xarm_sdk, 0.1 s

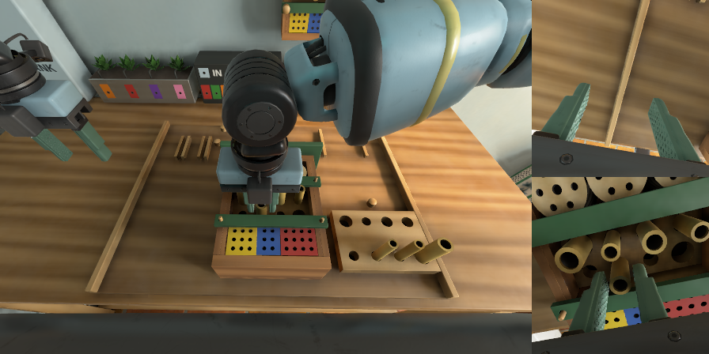R 386 8 106, 0 0 -100, -1 -100 0, 27. L 455 319 165, 1 -1 -100, -1 -100 1, 61. Base. Head 0 53. Camera 197 0 437, 60 0 -80, 0 -100 0
right.set_servo_cartesian([386.2, 7.5, 105.8, 179.9, 0.0, -0.6])
right.set_gripper_position(207)
left.set_servo_cartesian([455.1, 319.0, 165.0, 179.6, -0.3, -0.6])
left.set_gripper_position(471)
base.move(0.0, 0.0, 0.0)
head.move(0.0, 53.0)

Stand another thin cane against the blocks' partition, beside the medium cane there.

right.set_servo_cartesian([386.2, 7.5, 120.8, 180.0, 0.1, -0.6])
right.set_gripper_position(260)
base.move(-0.2, -0.1, 0.0)
